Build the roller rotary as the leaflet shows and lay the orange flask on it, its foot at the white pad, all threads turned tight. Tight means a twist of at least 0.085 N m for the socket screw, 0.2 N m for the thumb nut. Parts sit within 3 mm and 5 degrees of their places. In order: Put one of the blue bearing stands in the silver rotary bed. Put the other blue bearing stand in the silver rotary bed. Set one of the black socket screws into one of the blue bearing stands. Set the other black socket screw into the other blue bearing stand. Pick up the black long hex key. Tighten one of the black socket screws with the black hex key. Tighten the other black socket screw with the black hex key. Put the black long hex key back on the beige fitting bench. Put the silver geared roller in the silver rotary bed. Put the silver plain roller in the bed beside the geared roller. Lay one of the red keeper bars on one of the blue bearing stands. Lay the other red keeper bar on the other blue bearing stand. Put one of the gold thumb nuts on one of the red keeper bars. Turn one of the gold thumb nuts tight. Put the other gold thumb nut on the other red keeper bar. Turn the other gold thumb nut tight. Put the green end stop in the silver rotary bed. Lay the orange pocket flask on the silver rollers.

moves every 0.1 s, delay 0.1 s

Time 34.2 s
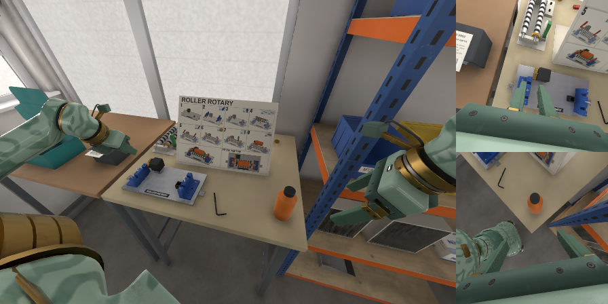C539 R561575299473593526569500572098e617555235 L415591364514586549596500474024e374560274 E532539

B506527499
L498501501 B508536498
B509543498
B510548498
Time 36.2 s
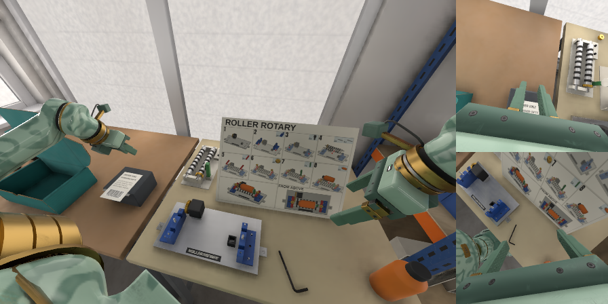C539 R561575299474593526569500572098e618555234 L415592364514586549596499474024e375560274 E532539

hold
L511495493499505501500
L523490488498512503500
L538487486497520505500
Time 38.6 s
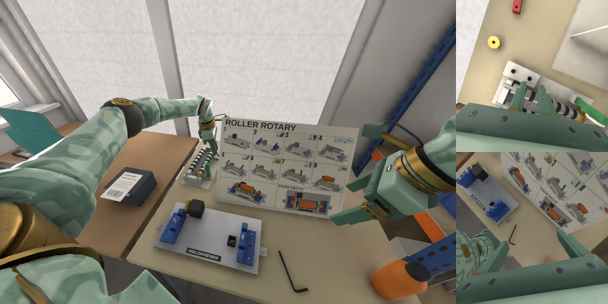C539 R561575299474593526569500572098e617555234 L488616395517598499495500400024e439544336 E532539

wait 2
L500500500
hold
L502501500
L503503501
L503504501
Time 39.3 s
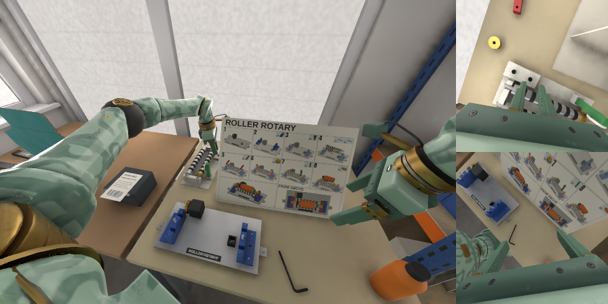C539 R561575299474593526569500572098e618555234 L488617395517598499495500400024e439545337 E532539

L503503501
L503503501
L504504501
L504504501
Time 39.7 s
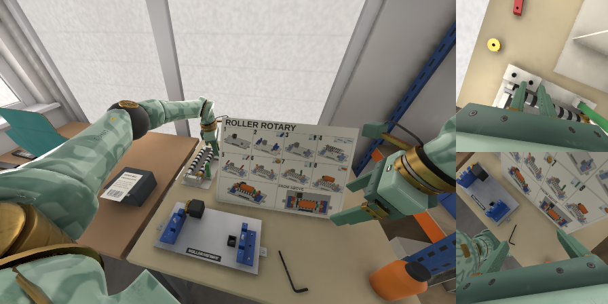C539 R561575299474593526569500572098e618555234 L490619396517598499495500400024e442546337 E532539

L503504500
L502504500
L501504501
L501505501
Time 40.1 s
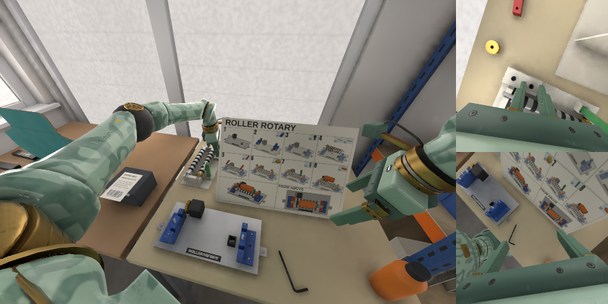C539 R561575299474593526569500572098e618555234 L491621396517598499495500400024e444548337 E532539

L501505500499500500500
L500505500
L500505500
L500504499
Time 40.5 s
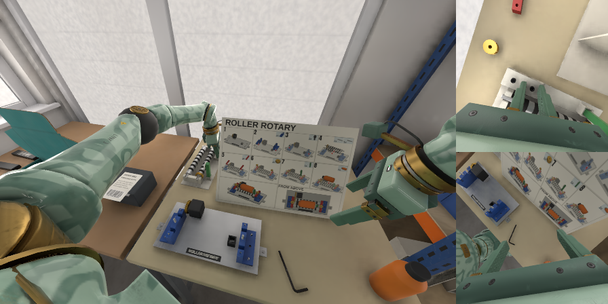C539 R561575299474593526569500572098e618555234 L491623397517598499495499400024e446550337 E532539

L500499499
L500499500500500500497
hold
hold
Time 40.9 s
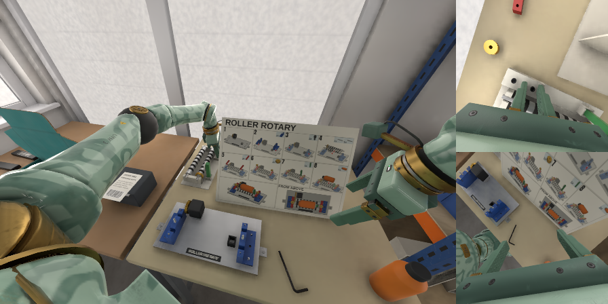C539 R561575299474593526569500572098e617555234 L491623396517598499495500400021e446549337 E532539

hold
hold
L499499499500500500479
L499499499
hold
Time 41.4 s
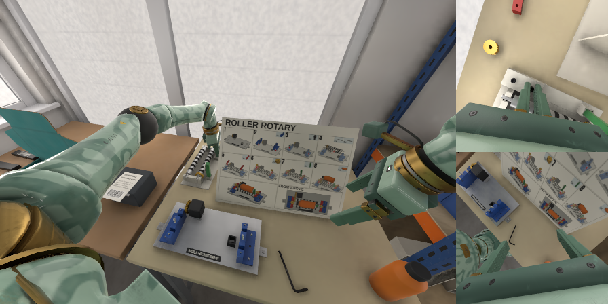C539 R561575299474593526569500572098e617555234 L491623396517598499495500400009e446549337 E532539

hold
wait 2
L500487500
L499472499
L496458498500501500500
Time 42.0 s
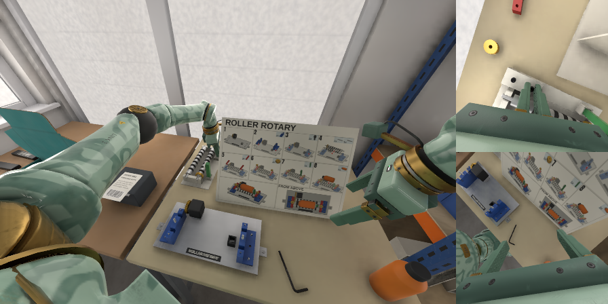C539 R561575299474593526569500572098e617555234 L491619396517598499495500400009e444546337 E532539

L492449498
L488444498499502500500
L485442496499503500500
L483444486500503500500
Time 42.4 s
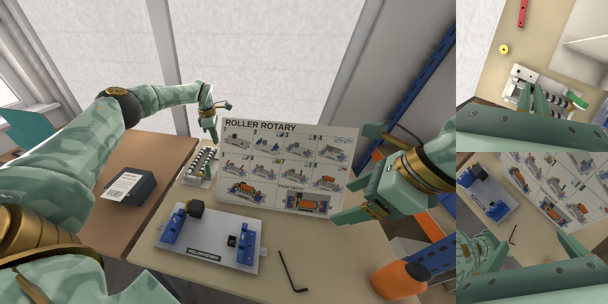C539 R561575299473593526569500572098e617555234 L487597396518598499493500400009e437534336 E532539

L482450473500503500500
L483465458499503500500
L485480446499504501500
L488492440499504501500
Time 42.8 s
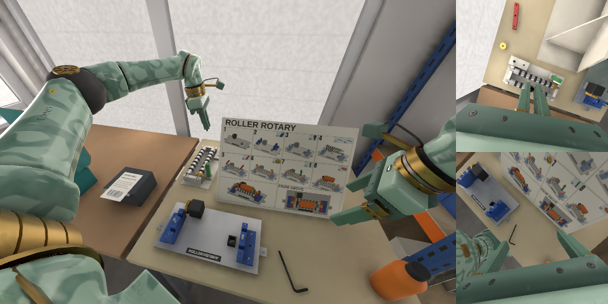C539 R561575299473593526569500572098e618556234 L481580386518598499490501401009e423527331 E532539

L490498438498503500500
L493501437498503500500
L498504437498504501500
L508508439499503501500
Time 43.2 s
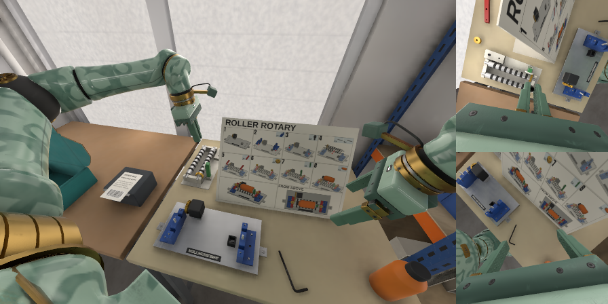C539 R561575299473593526569500572098e618555234 L476578359518598498485501401009e405529322 E532539

L517512442499503500500e497502497
L527517447e509497506
L535520452499502500500
L540522456
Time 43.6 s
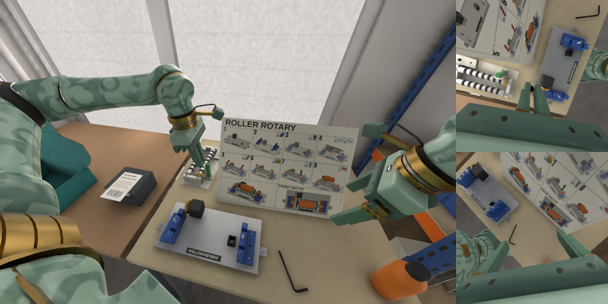C539 R561575299474593526569500572098e618555234 L485584332517599498481501402009e406529323 E532539

L543523459
L543524460499501499500
L543523460
L544523460499501499500e561504518
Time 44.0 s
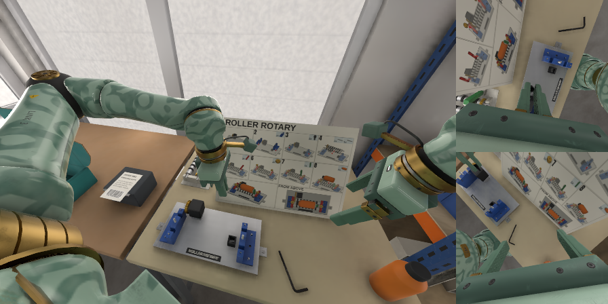C539 R561575299474593526569500572098e617555234 L503595314516599497479500402009e427529333 E532539

L543524461
L536529466499501499500
L526533473
L513530484
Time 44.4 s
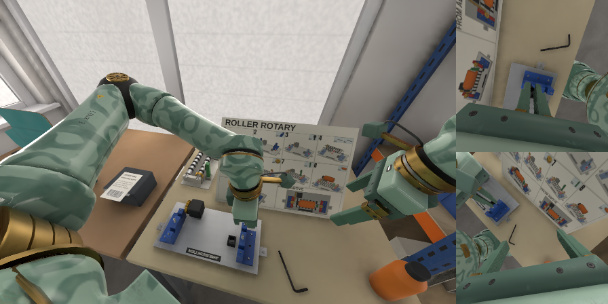C539 R561575299474593526569500572098e617555234 L518604301516599496478500402009e447533337 E532539

L503524494
L498516498500500500500
L498509499
L499504499
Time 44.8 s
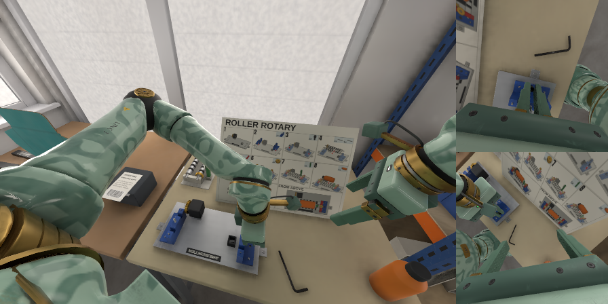C539 R561575299474593526569500572098e618555234 L521615297517598496477500403009e454540337 E532539

hold
hold
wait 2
L499500499
L496500499
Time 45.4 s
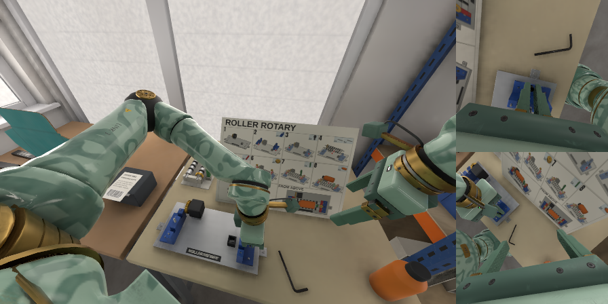C539 R561575299474593526569500572098e617555234 L521616297517599496477500403009e454540337 E532539

L494501499501501500500
L494501499
L495501499
L496502499
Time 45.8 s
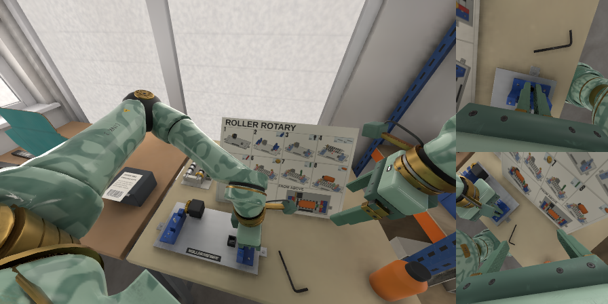C539 R561575299474593526569500572098e618555234 L519617296517599496476501403009e452540337 E532539

L497504499500501500500
L498505499
L499506500
L499506500501500500500
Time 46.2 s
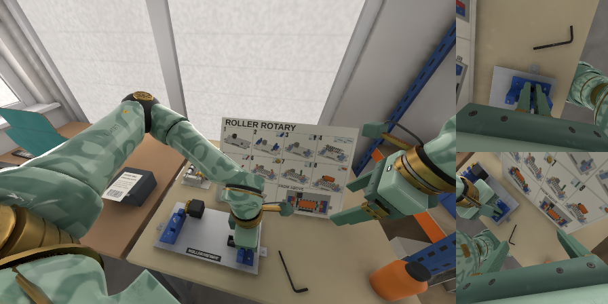C539 R561575299474593526569500572098e617555234 L518618296517599496476500403009e452541337 E532539

L499505500
L499505499
L500505499
L500505500
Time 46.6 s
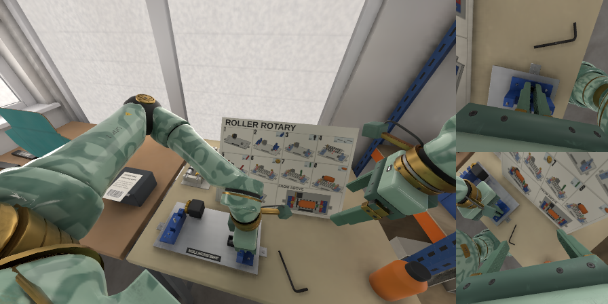C539 R561575299474593526569500572098e617555234 L517621296517599497476501403009e452543337 E532539

L500504500
L500499500
hold
hold
hold
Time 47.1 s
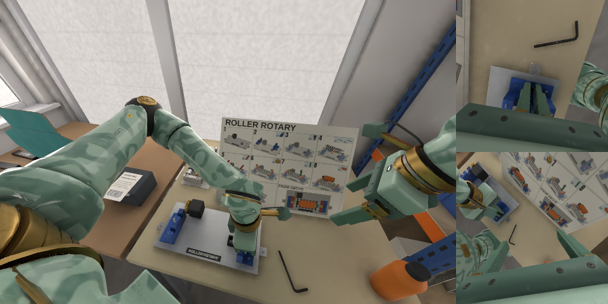C539 R561575299474593526569500572098e618555234 L517622296517599497475501403009e452544337 E532539

hold
hold
L500499500500500500510
L500499500500500500508
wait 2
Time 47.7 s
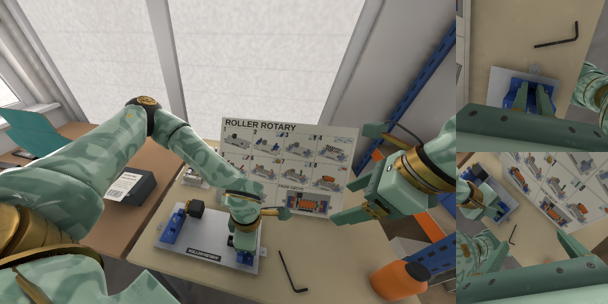C539 R561575299474593526569500572098e617555234 L517622296517599497475501403017e452544337 E532539

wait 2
L499487499500500500505
L498472500
L492463507
L483462515500499499500
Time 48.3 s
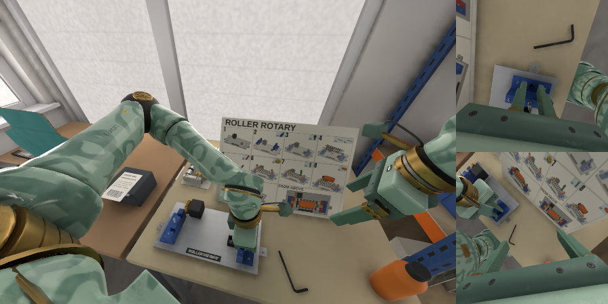C539 R561575299473593526569500572098e617555234 L517614297517599497476501403022e448537337 E532539

L470473527500498499500
L460486538500497499500
L455495543500496499500
L453498544500496499500
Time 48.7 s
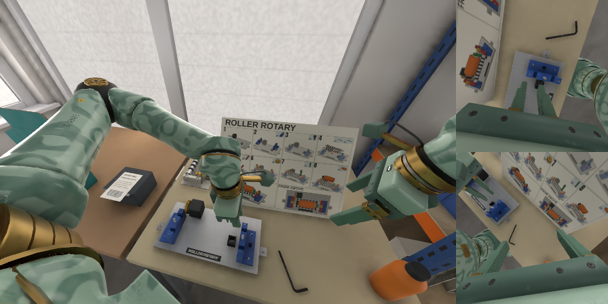C539 R561575299473593526569500572098e617555234 L505604308519598497478502402022e429533334 E532539

L452499545500497499500
L453499546500496499500
L458500549501495498500
L465500553501494498500
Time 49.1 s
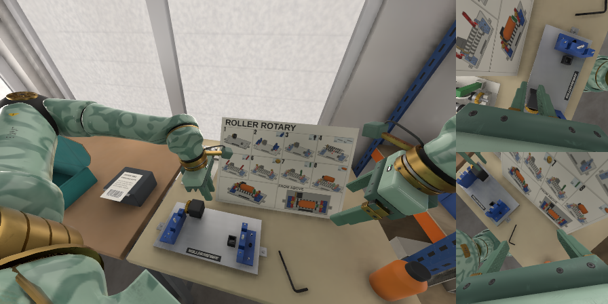C539 R561575299473593526569500572098e618555234 L486603327522598498484501401022e403537322 E532539

L475499558500493497500
L485499562500492496500e504497504
L495500564501491496500e514493512
L503500565501490496500
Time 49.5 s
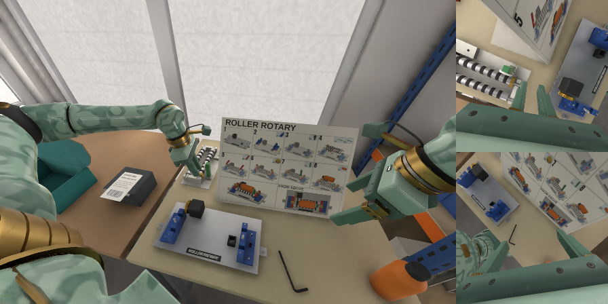C539 R561575299474593526569500572098e618555234 L475603352527596500494501400022e397539317 E532539

L507500565500489496500
L510500565501489495500
L514503564502489495500
L518508560501489495500
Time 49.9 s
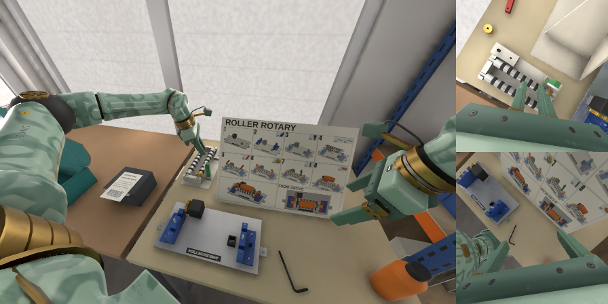C539 R561575299474593526569500572098e618555234 L478603380533594504509501400022e410537326 E532539

L526517550501488494500
L531524539501489495500
L525524526501492497500
L517521515502495498500
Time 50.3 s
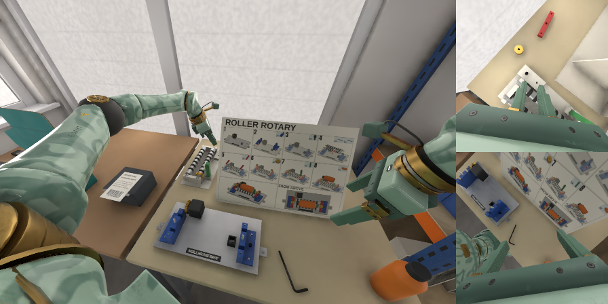C539 R561575299474593526569500572098e617555234 L489609402539592509525499403022e432543335 E532539

L508515507502497499500
L502510502
L500505500
hold
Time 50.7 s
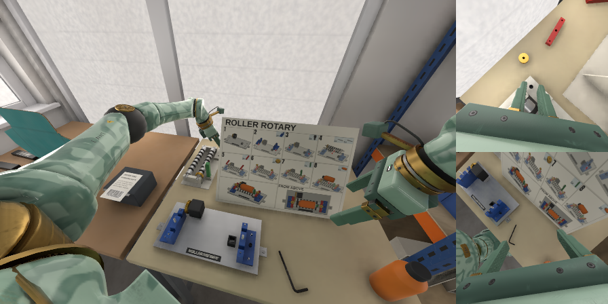C539 R561575299474593526569500572098e618555234 L493616406540591512529500404022e439549336 E532539

hold
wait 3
L500500500
L500502500
L501504499
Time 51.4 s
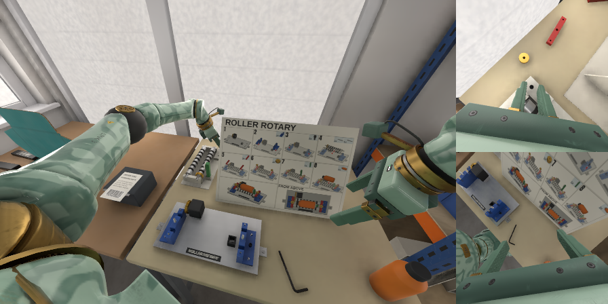C539 R561575299474593526569500572098e618555234 L493616406540591513530500404022e439549336 E532539

L501505499500499499500
L500505499
L500505500
L500505500
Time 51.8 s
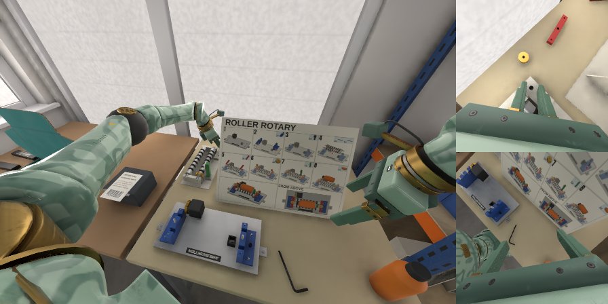C539 R561575299474593526569500572098e617555234 L494618406541590513530500405022e440550336 E532539

L501505499
L500505499
L500505499
L500505500
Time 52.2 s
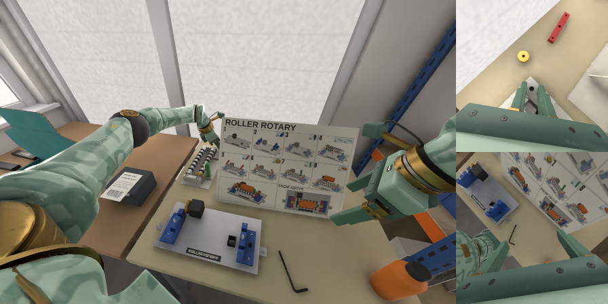C539 R561575299474593526569500572098e617555234 L494621406541590513530500405022e441552336 E532539

L500505500
L500504499
L500499499
hold
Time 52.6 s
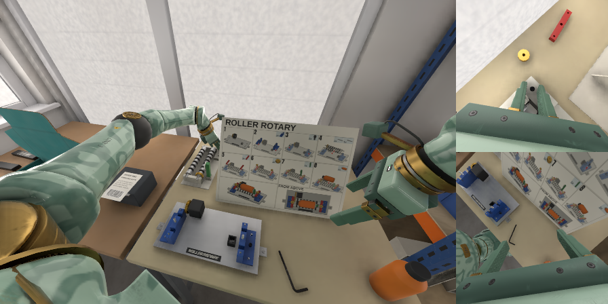C539 R561575299474593526569500572098e618555235 L494623406541590513530500405022e441553336 E532539

hold
hold
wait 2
L500500500500500500478
hold
